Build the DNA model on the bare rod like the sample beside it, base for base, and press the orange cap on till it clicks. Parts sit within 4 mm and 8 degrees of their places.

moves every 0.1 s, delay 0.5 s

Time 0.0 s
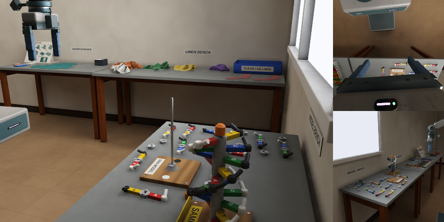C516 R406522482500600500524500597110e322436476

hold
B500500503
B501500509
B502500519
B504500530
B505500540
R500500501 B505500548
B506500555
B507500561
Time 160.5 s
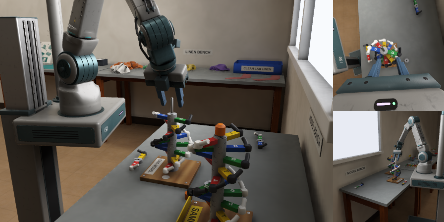C516 R506554461515588545595500469043e454446487

R550517539
R546522543499501499500
R542526544499502499500
R540528545500503499500
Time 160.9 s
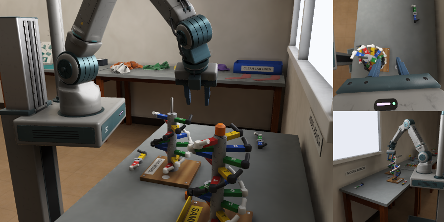C516 R528555468510588547598500479043e466452486

R539529545
R540528545500503500500
R540528544
R541528544500502499500
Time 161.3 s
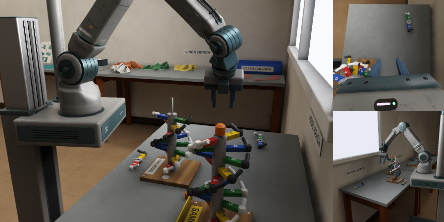C516 R548563486510588546598500478043e479459491

R541529543500502499500
R540530543500502499500
R539532542500502499500
R537531539500502499500
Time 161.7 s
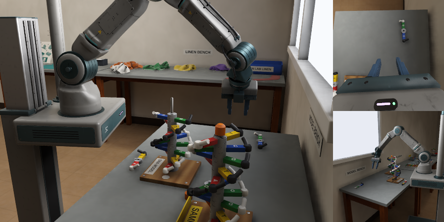C516 R565576505511588546597501475043e491469497

R533530535
R526527528
R520524520500502499500
R513517512
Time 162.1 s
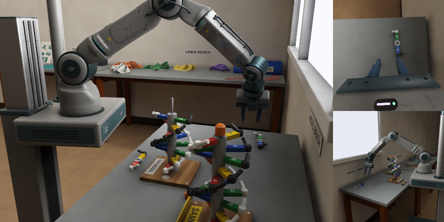C516 R582589524512588546596500473043e504485505

R506512506
R502506502
hold
hold
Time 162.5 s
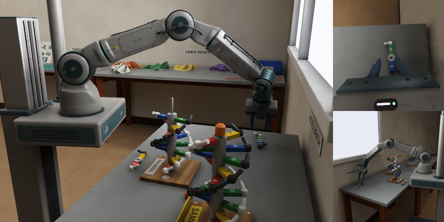C516 R593600536513588545596500472043e511501512

hold
hold
R500512500
R500524500
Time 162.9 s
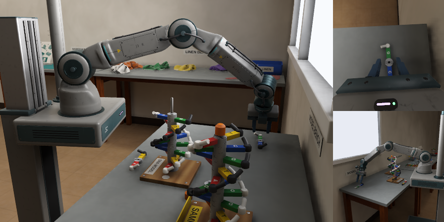C516 R595604538514588545596500471043e512505513

R500528500
R500521499
R500511499500500500500
hold
hold
